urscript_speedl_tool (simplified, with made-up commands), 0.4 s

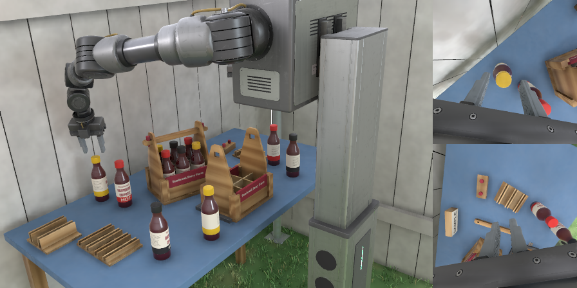R 81 459 1698, 0 100 0, 99 0 -13, 18. L -458 542 1365, 1 97 26, 100 0 -5, 52. Base. Camera 741, -2 37 93, 100 5 0

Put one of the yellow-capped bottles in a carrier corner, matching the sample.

right: speedl(in_tool([0.000, 0.000, 0.000, 0.00, 0.00, 0.00]), a=5)
right: rq_move(214)
left: speedl(in_tool([-0.019, 0.001, 0.070, 0.00, 0.00, 0.00]), a=5)
left: rq_move(135)
set_base([0.000, 0.000, 0.000])
